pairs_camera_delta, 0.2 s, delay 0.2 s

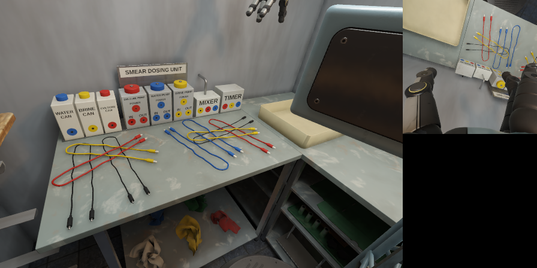R 294 -492 786, -7 82 56, -74 34 -58, 152, tips 0 -89 176, 30 120 161, 0 87 179, -30 120 161. Camera 1332, 7 -82 -56

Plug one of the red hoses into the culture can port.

position x=-24 y=+6 z=-13 rotation rx=+0.1 ry=+0.0 rz=-0.1 grip=-29 thumb thumb_x=+0 thumb_y=+14 thumb_z=-1 index index_x=+0 index_y=+4 index_z=-4 middle middle_x=+0 middle_y=-17 middle_z=-1 ring ring_x=+0 ring_y=+4 ring_z=-4
